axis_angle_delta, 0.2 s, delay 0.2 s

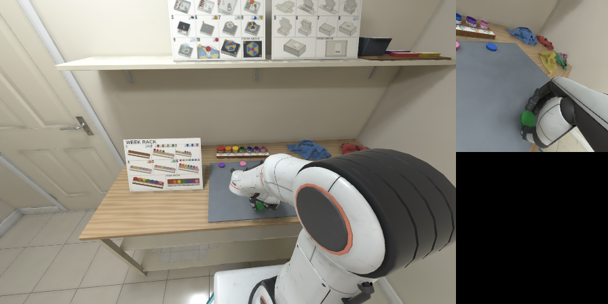R 443 -56 43, 1 0 -100, 30 -96 0, 36, tips 21 33 177, 34 90 178, 9 90 178, -14 57 87, -30 57 78. Base. Camera 26 149 736, 77 -7 -63, -9 -100 0

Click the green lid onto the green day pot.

position: 6.3 0.3 2.7; rotation: -0.03 0.02 1.00 5.7; gripper: 2.1; thumb: 0.0 0.8 -0.1; index: -0.1 -0.6 -0.1; middle: 0.0 -0.4 -0.1; ring: 0.0 0.1 -0.5; little: 0.0 0.1 -0.4
base: 0.0 0.0 0.0
